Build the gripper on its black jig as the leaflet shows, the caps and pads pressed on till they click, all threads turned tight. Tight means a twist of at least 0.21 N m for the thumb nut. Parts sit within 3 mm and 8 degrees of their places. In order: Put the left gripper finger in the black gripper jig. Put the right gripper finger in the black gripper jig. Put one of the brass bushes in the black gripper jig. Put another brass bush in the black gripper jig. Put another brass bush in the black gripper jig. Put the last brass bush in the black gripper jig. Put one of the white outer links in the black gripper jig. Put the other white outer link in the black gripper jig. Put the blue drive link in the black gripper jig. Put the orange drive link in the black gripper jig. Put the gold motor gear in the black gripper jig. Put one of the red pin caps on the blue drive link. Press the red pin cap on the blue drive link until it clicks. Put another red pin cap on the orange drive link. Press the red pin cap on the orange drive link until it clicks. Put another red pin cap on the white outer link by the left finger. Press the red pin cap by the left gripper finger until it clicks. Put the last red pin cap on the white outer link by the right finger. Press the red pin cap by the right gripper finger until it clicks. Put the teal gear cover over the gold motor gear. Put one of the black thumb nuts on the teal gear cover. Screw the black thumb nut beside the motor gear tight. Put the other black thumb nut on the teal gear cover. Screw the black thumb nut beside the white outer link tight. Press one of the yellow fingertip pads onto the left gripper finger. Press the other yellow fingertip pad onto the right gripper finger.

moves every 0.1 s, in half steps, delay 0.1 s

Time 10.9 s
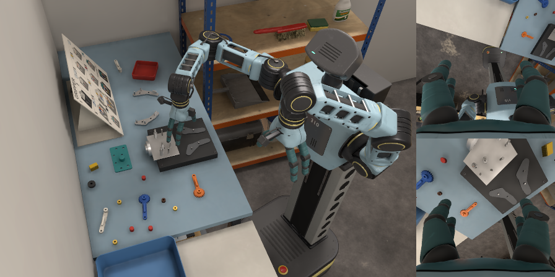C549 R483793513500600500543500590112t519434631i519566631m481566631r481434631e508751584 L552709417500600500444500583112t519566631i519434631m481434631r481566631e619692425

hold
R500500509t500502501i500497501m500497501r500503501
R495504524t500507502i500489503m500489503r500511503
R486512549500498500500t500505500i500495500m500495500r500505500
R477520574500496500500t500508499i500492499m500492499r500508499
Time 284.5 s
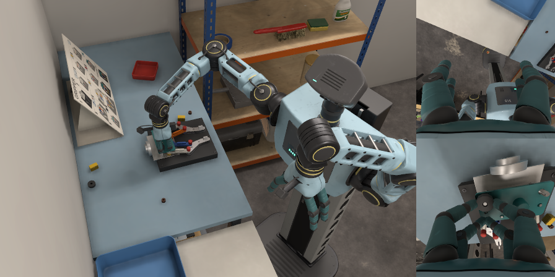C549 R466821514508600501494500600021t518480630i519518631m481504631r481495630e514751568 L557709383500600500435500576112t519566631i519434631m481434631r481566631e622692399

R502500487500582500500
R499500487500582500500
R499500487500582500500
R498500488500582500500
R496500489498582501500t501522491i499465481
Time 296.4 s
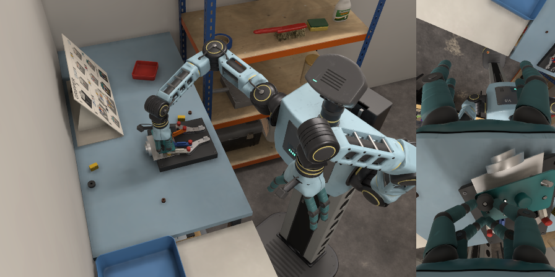C549 R466821514509600500499500600023t518480630i519519631m481504630r481494630e514750568 L557709383500600500435500576112t519566631i519434631m481434631r481566631e622692399

R501496497500506500500
R501496497500514500500
R502496495500524500500
R501496493499534503500
R500496491499540503500
R500496491498544501500
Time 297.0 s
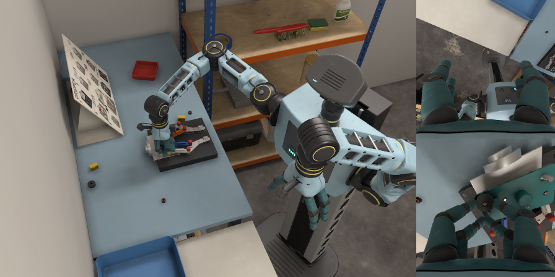C549 R466821514509600499512500599022t518480629i519518631m481504631r481494630e514750568 L557709383500600500435500576112t519566631i519434631m481434631r481566631e622692399

R500496491500544500500
R501496490500546500500
R501496490500546500500
R501498490498544501500
R501498493498540501500
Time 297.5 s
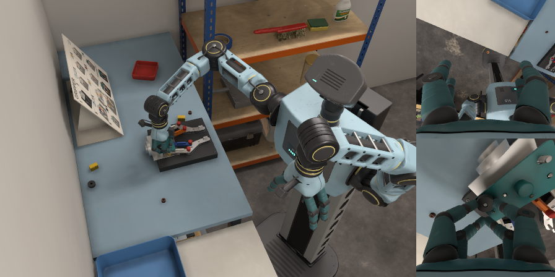C549 R466821512508600497541500591021t517481629i519518631m481504631r481494630e513750568 L557709383500600500435500576112t519566631i519434631m481434631r481566631e622692399

R501498493498532501500
R502498495500522500500
hold
hold
hold
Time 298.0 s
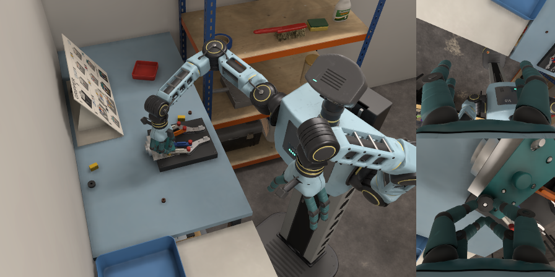C549 R465821512507600496555500584022t517480629i519518631m481504631r481494630e513750568 L557709383500600500435500576112t519566631i519434631m481434631r481566631e622692399

hold
R502498499500500500500
hold
Ri499466481r500530479
Ri499466481
R503498498t501512496i499478490m500480488r500520489
R503498496498506501500t500502500i500496499m500496499r500504499
Rt500498500i500502500m500502500r500498500
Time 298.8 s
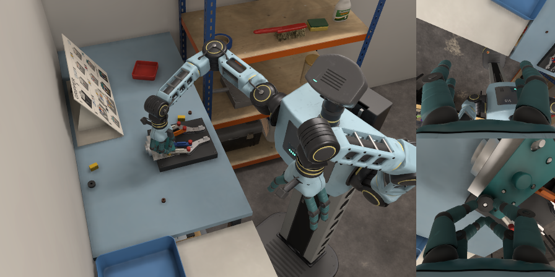C549 R465821512507600496553500585022t517480630i519519631m481504631r481494630e513750568 L557709383500600500435500576112t519566631i519434631m481434631r481566631e622692399

Rt500496500i500503500m500505500r500495500
R505498497t501492500i500506499m500511499r500488499
R505498497500504500500t501492501i500506500m500519500r500484500
Rt501497501i500505500m500516500r500486500
Rt501503501i500499500
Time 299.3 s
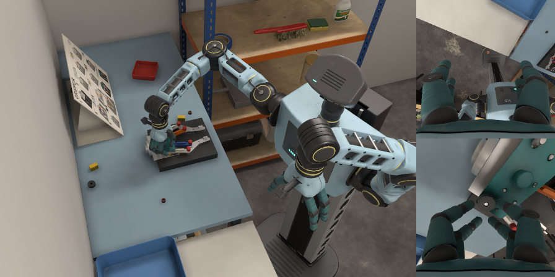C549 R465821511507600495556500583038t517472630i519526631m481519631r481480631e514750568 L557709383500600500435500576112t519566631i519434631m481434631r481566631e622692399

Ri500498500m500504500r500497500
R503498501t501502500
R503490501
R503478501
R503458501
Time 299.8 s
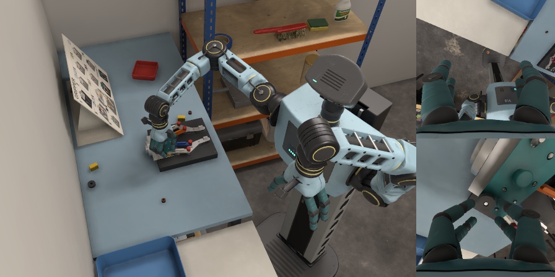C549 R465820511507600495556500583034t519475631i519525631m481525631r481475631e514750569 L557709383500600500435500576112t519566631i519434631m481434631r481566631e622692399

R503440501
R502438499
R502446499
R504464500
R503480501
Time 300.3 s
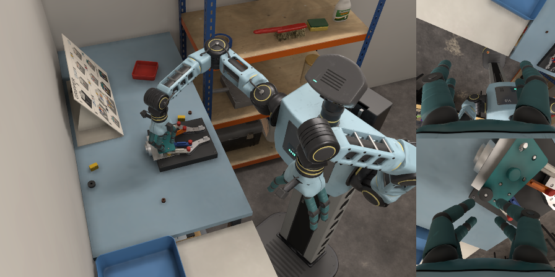C549 R465810511506600495556501583034t519475631i519525631m481525631r481475631e515749569 L557709383500600500435500576112t519566631i519434631m481434631r481566631e622692399

hold
hold
hold
hold
B498494509
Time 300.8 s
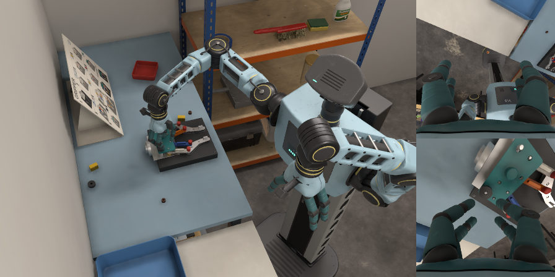C549 R465809511507600495556500583034t519475631i519525631m481525631r481475631e515749569 L557709383500600500435500576112t519566631i519434631m481434631r481566631e622692399

B493484525
B490475539
B489472543
B491477534
B495488517
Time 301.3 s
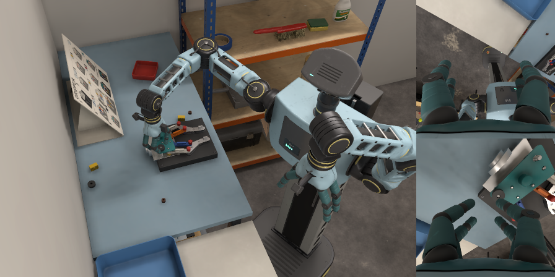C549 R459809506507600496546501589034t519475631i519525631m481525631r481475631e501749569 L565709390500600500426500568112t519566631i519434631m481434631r481566631e628692412

hold
hold
hold
hold
hold
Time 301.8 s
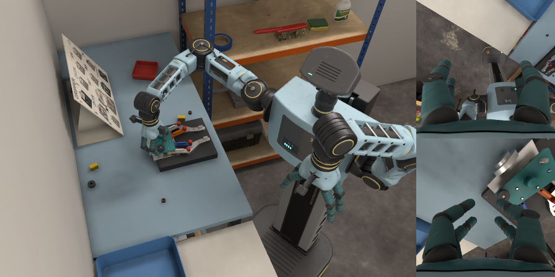C549 R459808504507600496545500589034t519475631i519525631m481525631r481475631e500749569 L566710388500600500426500567112t519566631i519434631m481434631r481566631e628692413

hold
hold
hold
hold
hold
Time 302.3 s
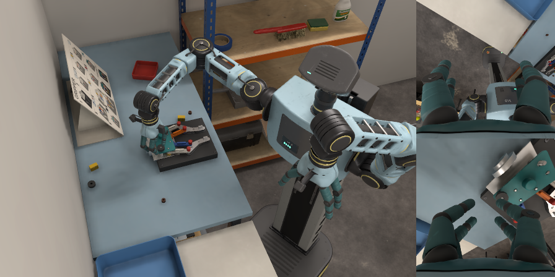C549 R458809505507600496546500589034t519475631i519525631m481525631r481475631e500749569 L566709389500600500426500567112t519566631i519434631m481434631r481566631e628692413

hold
hold
hold
R496498497500506500500
R490500494499514498500r500499500
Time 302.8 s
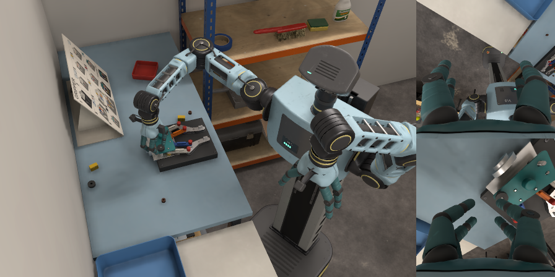C549 R458809505507600496546500589034t519475631i519525631m481525631r481475631e500749569 L566709389500600500426500567112t519566631i519434631m481434631r481566631e628692413

R475502491498530497500
R458506487497546495500t500499500i500501500m500501500
R439508481493564492500
R425512476491580491500r500499500
R416514473489590492500m500501500
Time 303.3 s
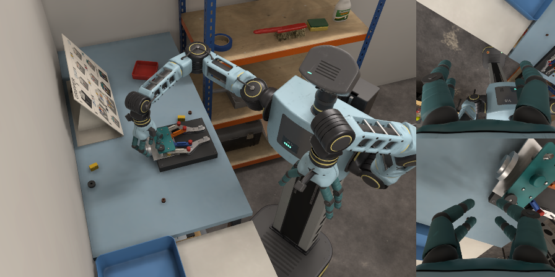C549 R449810502510599490572500569035t519474631i519526631m481526631r481474631e495753564 L565709389500600500426500567112t519566631i519434631m481434631r481566631e628692413

R413514471487596493500t500499500i500501500m500501500
R411514472486598496500
R411514472486598499500i500501500m500501500r500499500
R409516473485600502500
R408518471485600502500t500499500i500501500m500501500r500499500
